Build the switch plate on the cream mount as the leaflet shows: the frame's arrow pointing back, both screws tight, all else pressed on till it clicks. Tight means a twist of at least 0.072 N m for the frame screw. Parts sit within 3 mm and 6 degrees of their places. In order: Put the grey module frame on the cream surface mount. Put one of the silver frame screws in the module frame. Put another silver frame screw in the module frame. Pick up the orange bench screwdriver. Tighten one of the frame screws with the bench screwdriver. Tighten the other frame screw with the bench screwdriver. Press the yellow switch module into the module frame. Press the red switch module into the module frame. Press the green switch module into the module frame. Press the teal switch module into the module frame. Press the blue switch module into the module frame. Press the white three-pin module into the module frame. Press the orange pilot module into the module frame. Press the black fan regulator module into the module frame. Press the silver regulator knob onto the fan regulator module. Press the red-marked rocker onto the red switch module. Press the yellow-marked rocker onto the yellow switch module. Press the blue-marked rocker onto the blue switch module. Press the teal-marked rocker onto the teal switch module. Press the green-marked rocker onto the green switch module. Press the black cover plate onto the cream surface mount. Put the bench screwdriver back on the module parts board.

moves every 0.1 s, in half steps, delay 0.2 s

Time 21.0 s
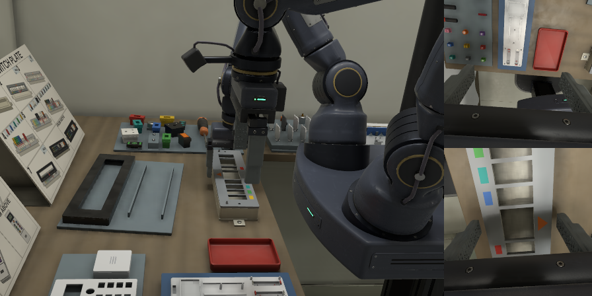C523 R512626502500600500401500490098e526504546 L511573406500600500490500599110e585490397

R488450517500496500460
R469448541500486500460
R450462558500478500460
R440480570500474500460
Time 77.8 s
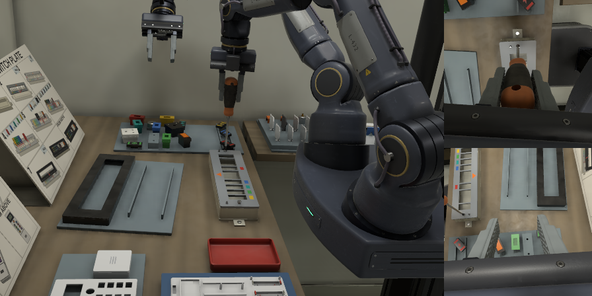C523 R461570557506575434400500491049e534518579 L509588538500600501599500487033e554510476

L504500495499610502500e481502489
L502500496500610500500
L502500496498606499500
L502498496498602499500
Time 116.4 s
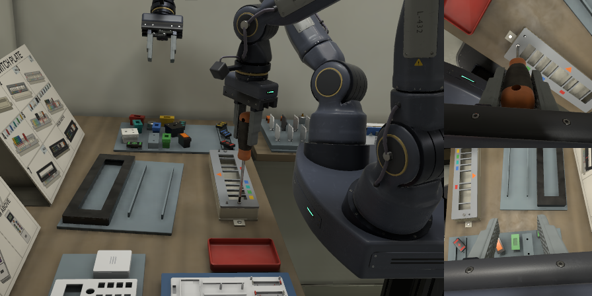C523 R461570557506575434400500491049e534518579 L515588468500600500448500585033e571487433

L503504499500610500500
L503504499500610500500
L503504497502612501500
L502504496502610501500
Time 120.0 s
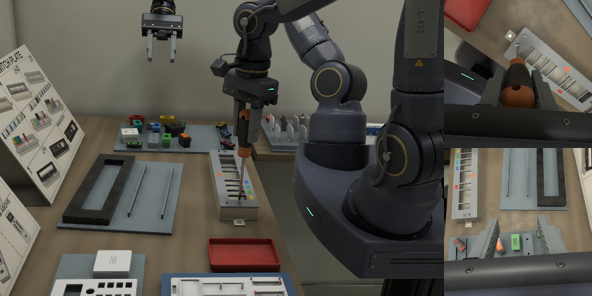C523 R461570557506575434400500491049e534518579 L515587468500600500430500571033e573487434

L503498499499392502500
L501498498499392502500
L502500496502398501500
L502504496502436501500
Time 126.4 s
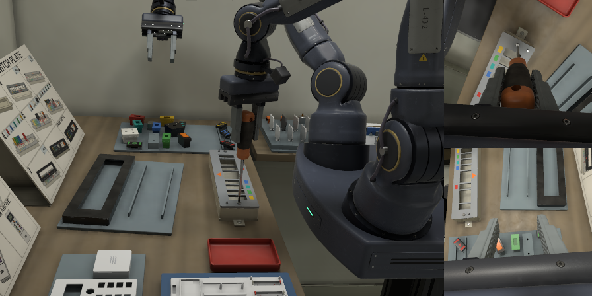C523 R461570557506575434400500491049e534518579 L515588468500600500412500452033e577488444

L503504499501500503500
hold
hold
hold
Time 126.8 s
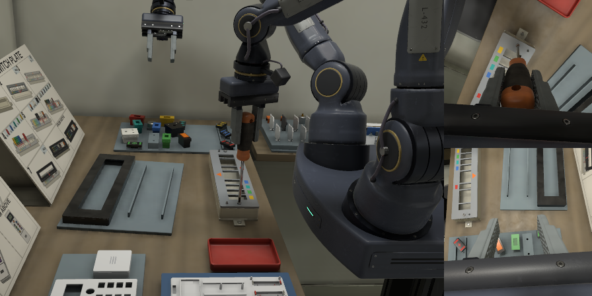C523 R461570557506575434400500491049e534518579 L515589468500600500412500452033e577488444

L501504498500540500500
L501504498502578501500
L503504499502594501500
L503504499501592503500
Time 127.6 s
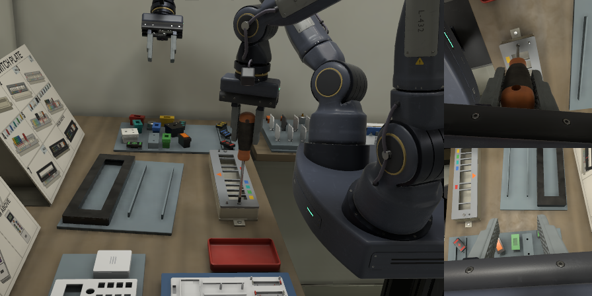C523 R461570557506575434400500491049e534518579 L515589468500600500404500530033e573487437

L503504499501556503500
L502504501501556503500
L502504501502554501500
L501504498502552501500e494500495
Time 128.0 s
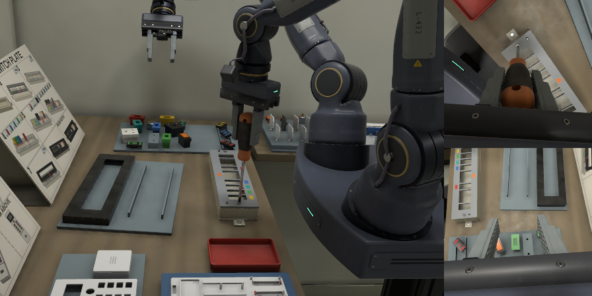C523 R461570557506575434400500491049e534518579 L516589468500600500424500564033e571487433

L501504498502540501500
L503504499502528501500
L503504499501520503500
L503504499502520501500
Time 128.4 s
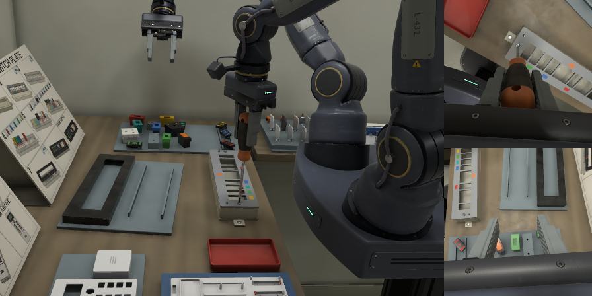C523 R461570557506575434400500491049e534518579 L515589468501600500447501585033e570487432

L503498499500498500500
hold
hold
hold
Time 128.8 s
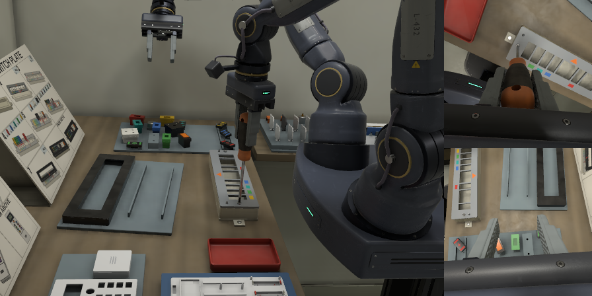C523 R461570557506575434400500491049e534518579 L515589468500600499451501587033e570487431

hold
L502500496502514501500
L502500496502526501500
L501502498502530501500
L501502498500530500500
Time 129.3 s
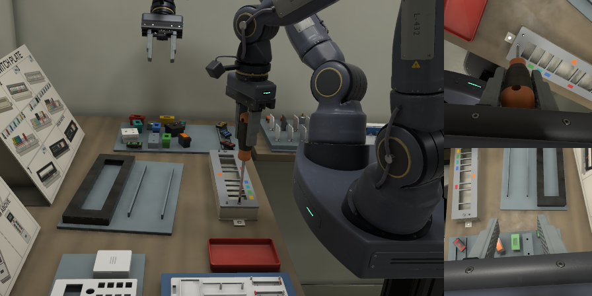C523 R461570557506575434400500491049e534518579 L516589468500600500454500589033e570487430

L501502498500520500500
hold
hold
hold
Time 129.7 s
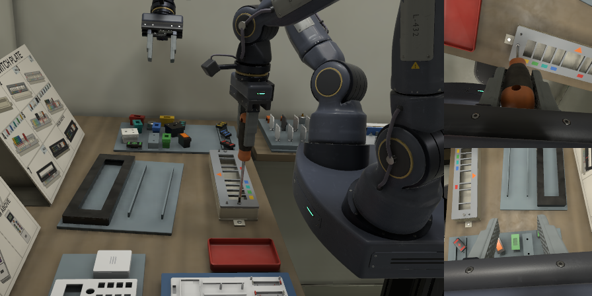C523 R461570557506575434400500491049e534518579 L515589468500600500471500596033e569487429

hold
L503502499502512501500
L503502499502520501500
L503502499502516501500
hold
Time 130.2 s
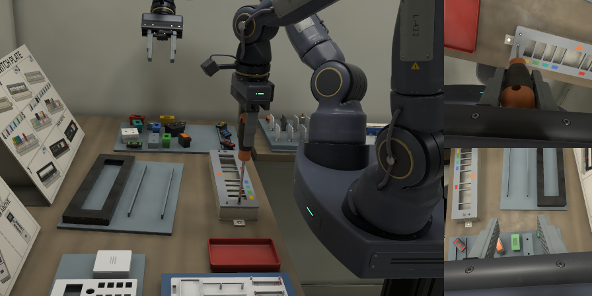C523 R461570557506575434400500491049e534518579 L516589468500600500477500597033e568487429

hold
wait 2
R503508508504500500508 L503500499500492500500
R503518517510500502500 L503496499500484500500
R504528526514500502500 L503486499
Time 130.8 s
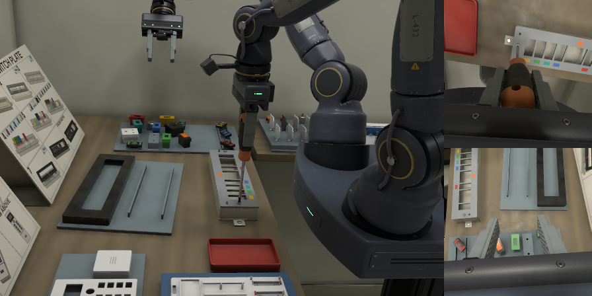C523 R461570557506575434400500491049e534518579 L516589468500600500481500598033e568487428

R503534532517500501500 L502470496502496501500
R504538535519500502500 L501442487
R504538535519500502500 L500424476500502500500
R505540537521500503500 L500436456500512500500
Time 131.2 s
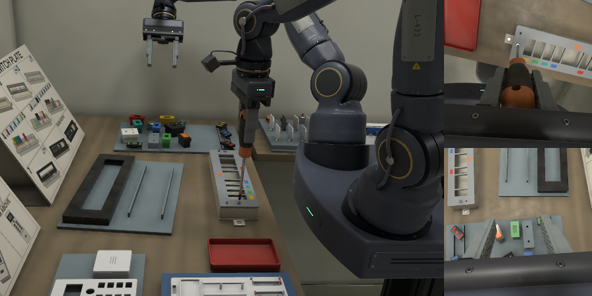C523 R462576563505581441400500491057e534518579 L516586468500600501474500597033e570487427

R503540537521500503500 L498462440500526500500
R504538535519500502500 L497482433498532499500
R503538537519498502500 L496488430498534499500
R502538538521498503500 L497492433499536502500
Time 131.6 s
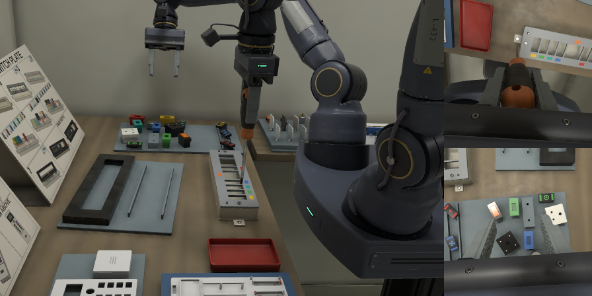C523 R462585571504588453400499491057e534518579 L515573459500600501483499599033e575486417

R503536537521500503500 L497492433499536502500
R503536537521500503500 L498490431500536500500
R503536537519500502500 L498490431500534500500
R503538537519500502500 L497490433500534500500
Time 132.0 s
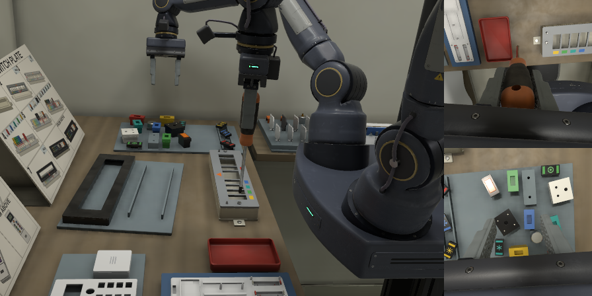C523 R462593579503594466401500490057e534518579 L514571445500600500510500600033e579487408

R503538537521500503500 L497492433500534500500
R502538538521500503500 L496492430499536502500
R503536537519500502500e496508505 L498492431499536502500
R503536537519500502500e496510505 L497490433498536499500
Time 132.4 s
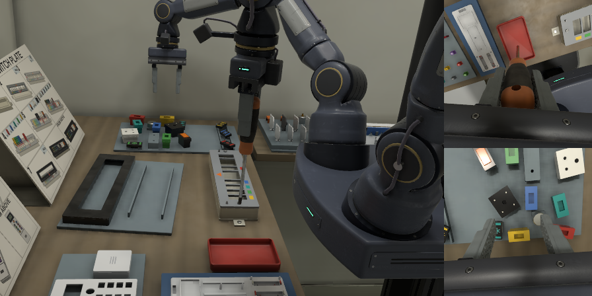C523 R463602587502598480401500490057e533519578 L513570431500600501535499594033e582489402

R503536537521500503500e495508502 L497490433498534499500
R501532531519500502500 L496492437500532500500
R503530528514500502500 L498492440500530500500
R503524519 L500492452499524502500
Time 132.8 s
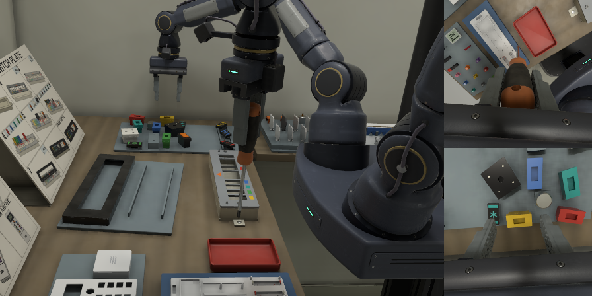C523 R463610595501600494401500490057e532521579 L512568417500600500558499582033e585490399

R504518511 L500494467499518502500
R502510505 L499498482500510500500
hold
hold
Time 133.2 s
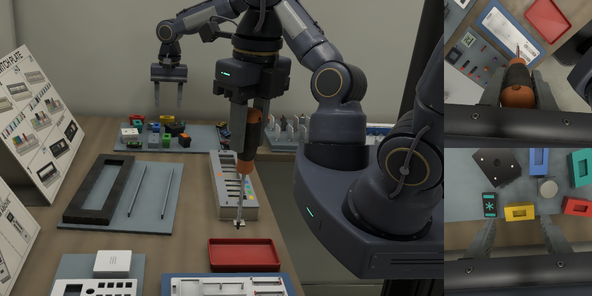C523 R463616600500600500401500490057e531522580 L511567406500600500572500570033e587490397

L503498499
R503500499
R503512499 L503498499
R500526500
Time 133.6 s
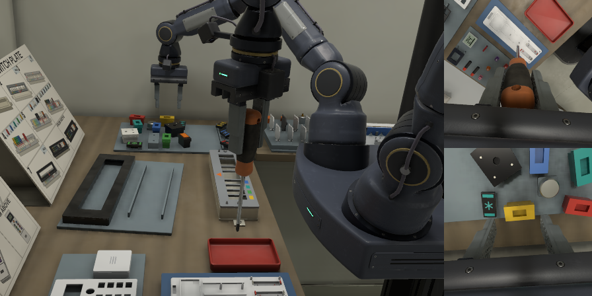C523 R463616600500600500401500490057e530523580 L511567406500600500573500569033e587490398

R500534500
R500534500
R501528498
R501518498
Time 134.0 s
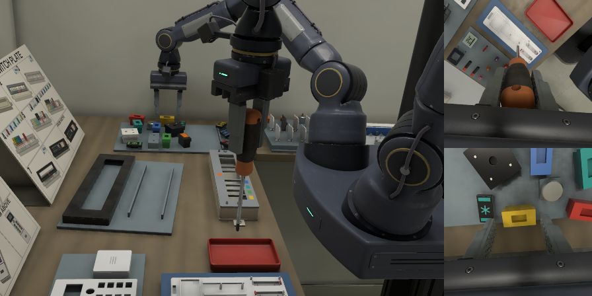C523 R463622600500600500401500490057e529525581 L511567406500600500573499569033e587490398

R503508499
R503502499
hold
hold
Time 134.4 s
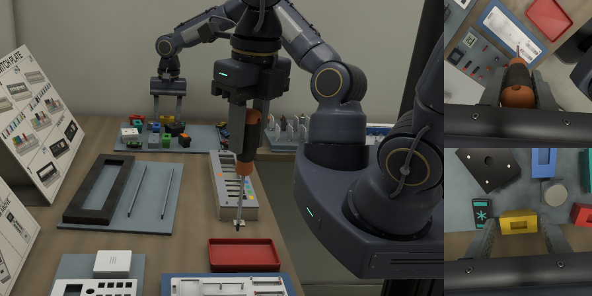C523 R463626600500600500401500490057e527528581 L511567406500600500573499569033e587490398

R501498498502500501460
R501498498502500501460
R503498499500500500460
hold
R503498499500500500460
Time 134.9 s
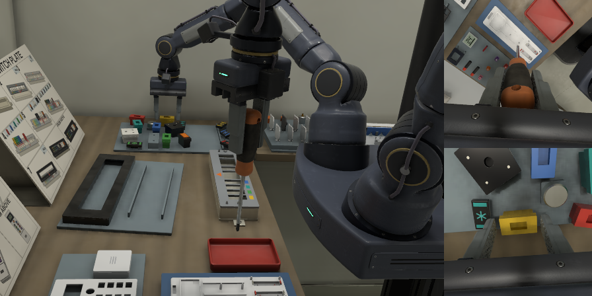C523 R462626600500600501401500490057e527527581 L511567406500600500573499569033e587490398

R501498498500500500490
R501498498500500500490
R503498499500500500490
R503484499
R503462499
R504438491
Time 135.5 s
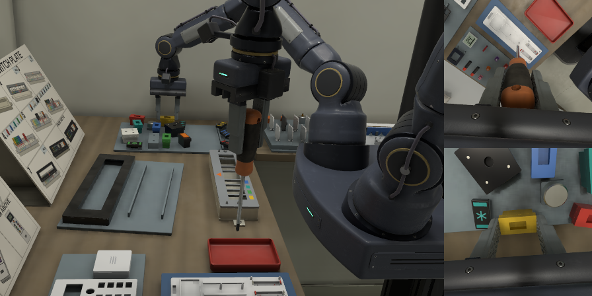C523 R462626600500600500401500490046e527527581 L511567406500600500573499569033e587490398

R511420476
R521426453
R534452425e535448476
R539480408
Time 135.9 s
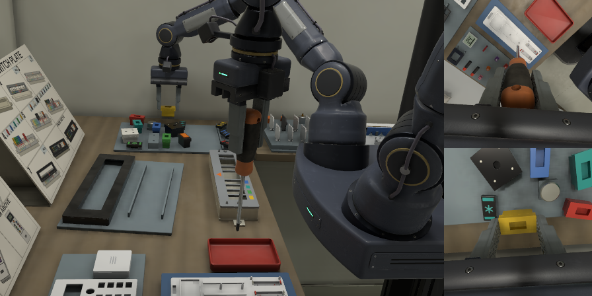C523 R463615598500600500401500490046e531521578 L511567406500600500573499569033e587490398

R541492404
R542496403
R544498403
R543500405
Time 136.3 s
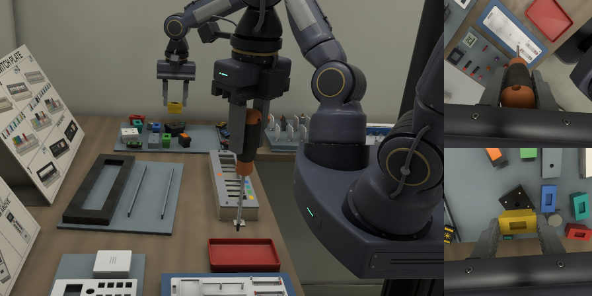C523 R471609580500600501401500490046e538510572 L511567406500600500573499569033e587490398

R541498404
R541498404e514480480
R541498404e510484483
R540500406
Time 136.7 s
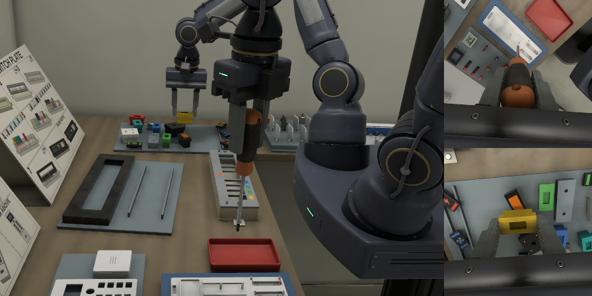C523 R479609559500600501401500490046e542503566 L511567406500600500573499569033e587490398

R542498403
R543498405
R543498405
R541500404498502499500
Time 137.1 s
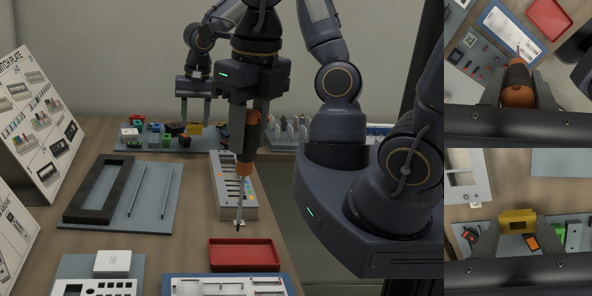C523 R488609539500600501401500490046e544500561 L511567405500600500573499569033e587490398

R542500403
R543500405
R544498403e476500470
R541498404e471504467
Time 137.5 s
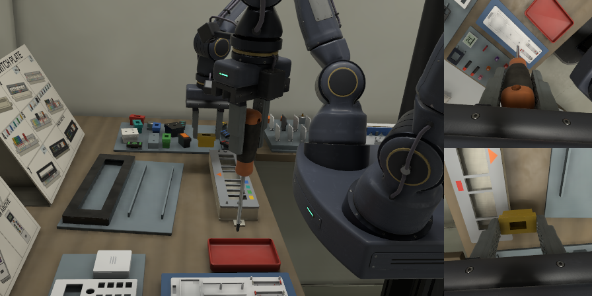C523 R496609518500600500400500491046e541498555 L511567405500600500573499569033e587490398

R542500403e468504459
R543500405e468504450
R543498405e468504444
R538502410e468506440
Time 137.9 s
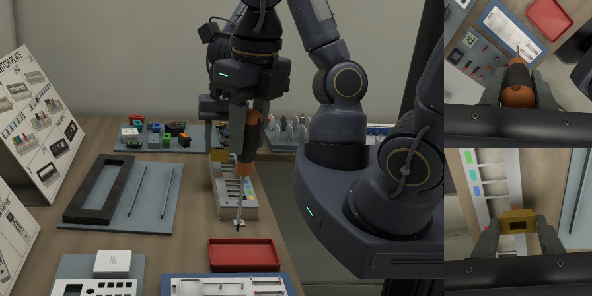C523 R505609498500600500400500491046e536498547 L511567405500600500573499569033e587490398

R534512421e468510440
R526522442e473510444
R516530470e484508453
R507526490e493504466
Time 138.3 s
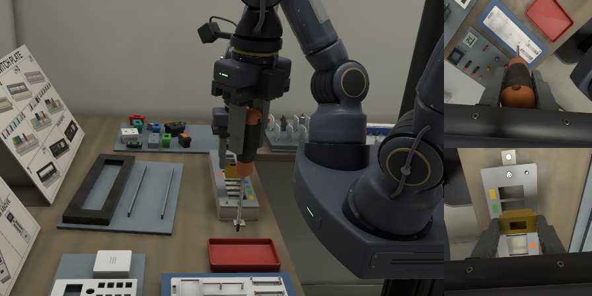C523 R513610478500600500400500491046e529500535 L511567405500600500573499569033e587490398

R503514497499500502500e498502484
hold
hold
hold
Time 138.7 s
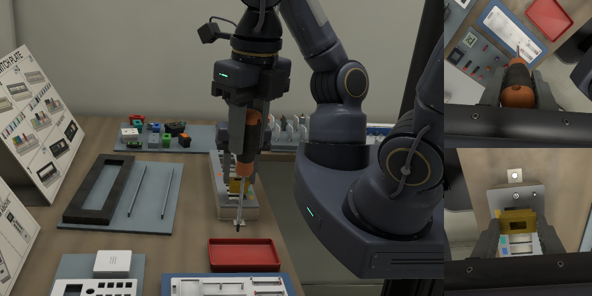C523 R515615474500600500400500491046e526500527 L511567405500600501573499569033e587490398

hold
hold
R500500504
hold
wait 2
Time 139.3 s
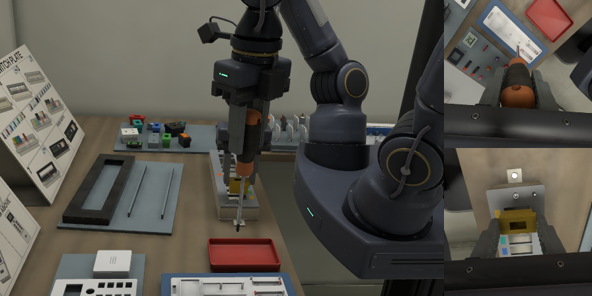C523 R515615474500600500400500491046e527501527 L511567405500600501573499569033e587490398

R502500501
R502506501
R502510501
R502510501e497502488
R502510501500498500500e499500487
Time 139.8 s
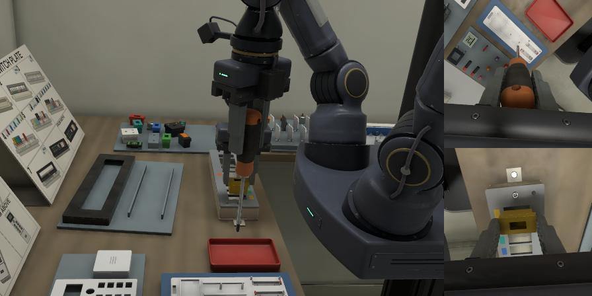C523 R515616474500600500400500491046e526501527 L511567405500600501573499569033e587490398

R502510501e500500485
R502510501e500500485
R502510501e502500486
R502510501e502500486
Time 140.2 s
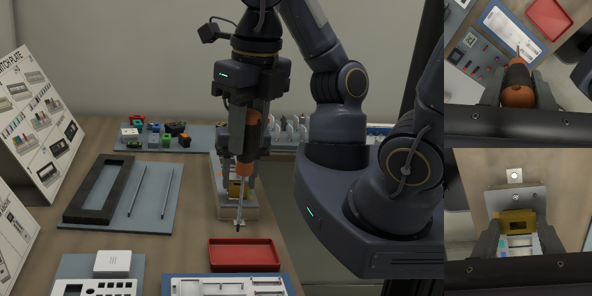C523 R515619474500600500400500490046e526501525 L511567405500600501573499569033e587490398

R500512500e501500483
R501510498e501500483
R501512498e501502483
R501512498e501502483
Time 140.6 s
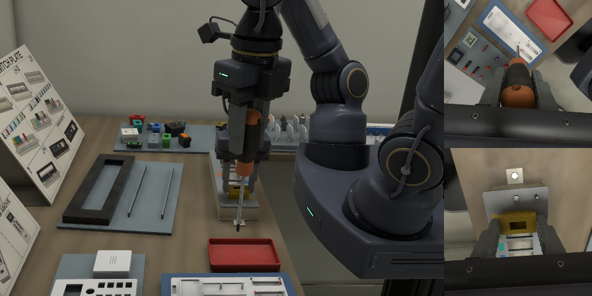C523 R515621475500600500400500490046e526501521 L511567405500600501573499569033e587490398

R501512498e501502483
R501514498e499502482
R501516498e498504479
R501518498e498504479
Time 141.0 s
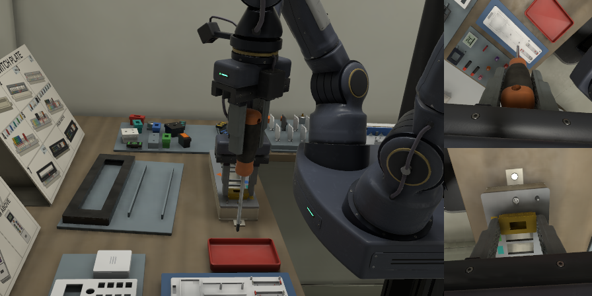C523 R515623475500600501400500490046e527501518 L511567405500600501573499569033e586490398

R501518498e498506479
R501520498e497506477
R500500500500500500500e500500500
hold
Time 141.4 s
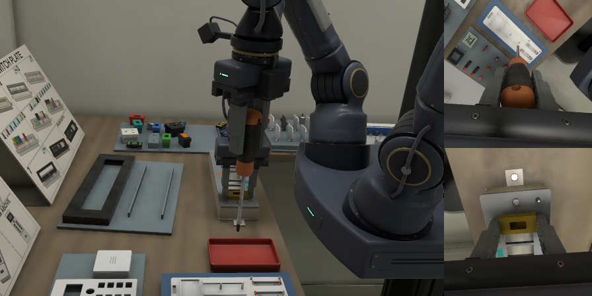C523 R515624475500600501400500490046e528500515 L511567405500600501573499569033e586490398

hold
hold
hold
hold
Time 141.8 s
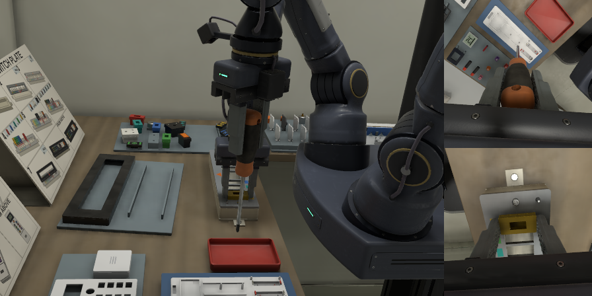C523 R515624475500600501401500490046e528500516 L511567405500600501573499569033e586490398

R501498498
R501496498
hold
R501496498497500501500
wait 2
R501498498
R501500498498500499514e502498495
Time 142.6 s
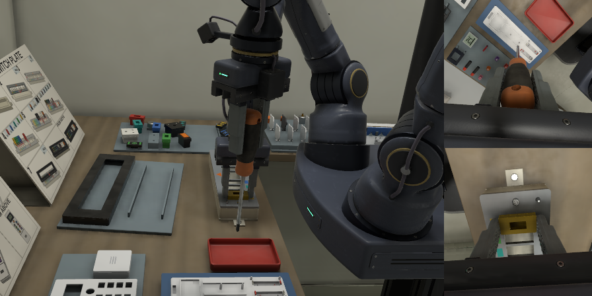C523 R515624475500600501401500490046e528500516 L511567405500600501573499569033e587490398

R501500498498500499511e503498493
Re502500496
hold
hold
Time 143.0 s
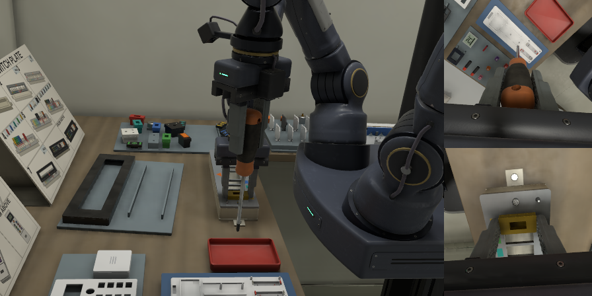C523 R515624475500600500401500490046e529500515 L511567405500600501573499569033e587490398

R502500501
R501496503
R499472506
R493450516
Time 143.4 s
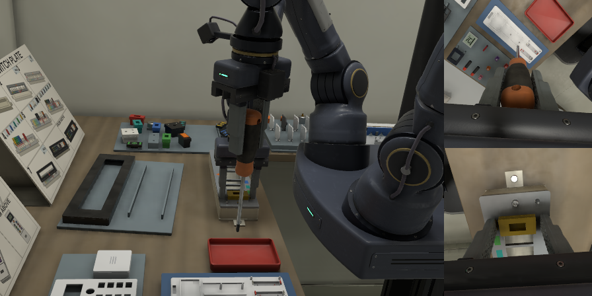C523 R515624474500600500401500490057e529500514 L511567405500600501573499569033e587490398

R475452546500502500500
R456466574500506500500
R446482590502506501500
R445494594502506501500e501504562
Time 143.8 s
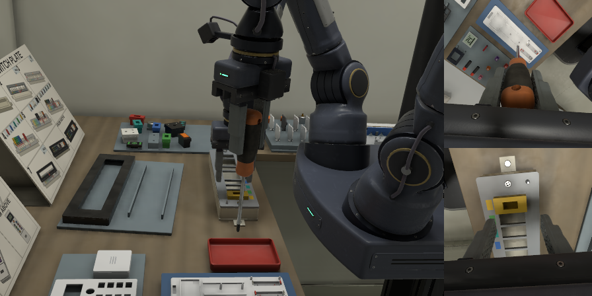C523 R511616481500600500400500491057e533497523 L511567405500600501573499569033e587490398

R445500594500506500500
R444500595500506500500
R443500597
R442498595502504501500
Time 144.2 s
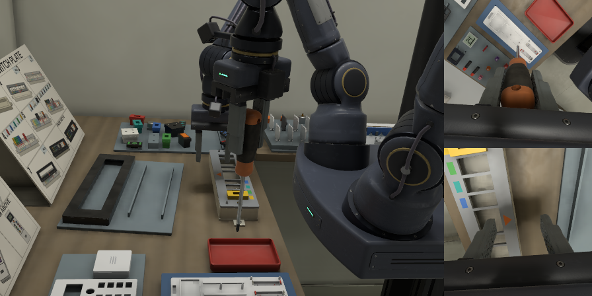C523 R498615501500600500400500496057e534497537 L511567405500600501573499569033e587490398

R445498592500506500500
R444498595500506500500
R444500595502506501500
R442500595502506501500
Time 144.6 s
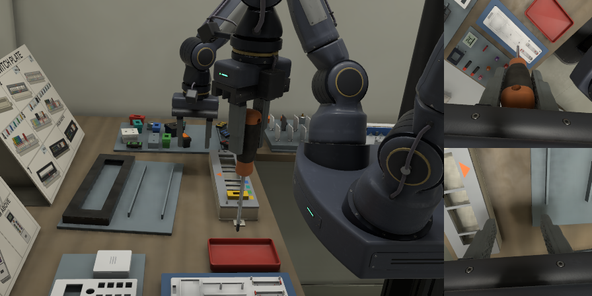C523 R486614521501600500400501499057e534499546 L511567405500600501573499569033e587490398

R443500593499506502500
R445498594499506502500e482526536
R444498595502506501500e480530535
R445498594502506501500
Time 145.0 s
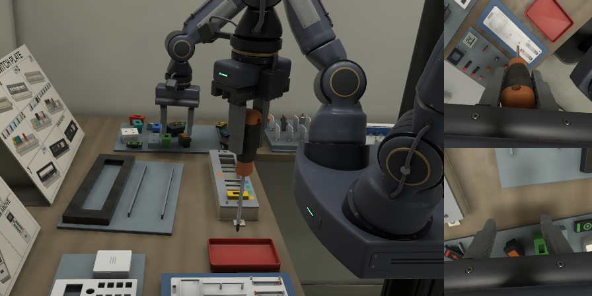C523 R475614538500600500400500503057e531503552 L511567405500600501573499569033e587490398

R445500592500506500500
R444498595500506500500
R442500595502506501500
R443498593502504501500
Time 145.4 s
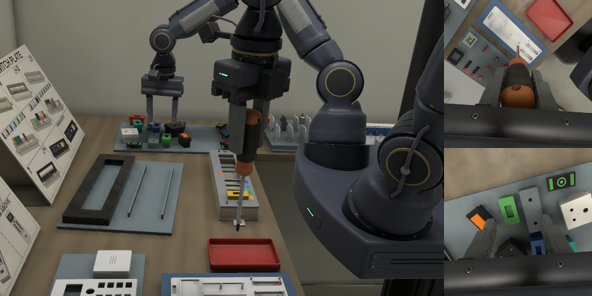C523 R461614561501600500400501508057e526509559 L511567405500600501573499569033e587490398

R445498594501506503500
R446498590501506503500
R451500585
R456502574500502500500
